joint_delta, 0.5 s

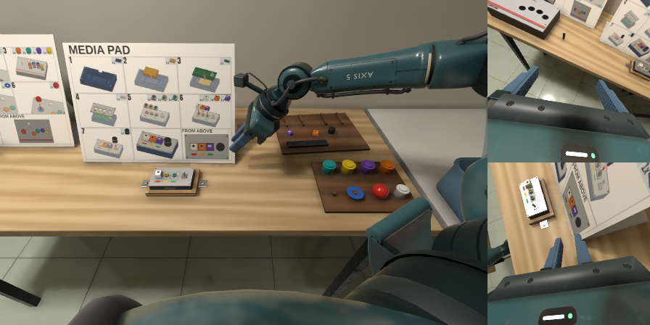R joints 109 65 -122 108 -73 39 -23, 496 -235 84, 34 48 -81, 82 -58 0, 24. L joints -4 56 36 132 -109 84 7, 415 377 208, 74 -19 -64, -25 -97 -1, 110. Torso joints 327. Base. Head -29 45. Camera 100 -39 457, 62 -34 -71, -48 -88 0

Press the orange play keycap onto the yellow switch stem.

R460671550434616566259500 L500500499500499500501500 B500500500
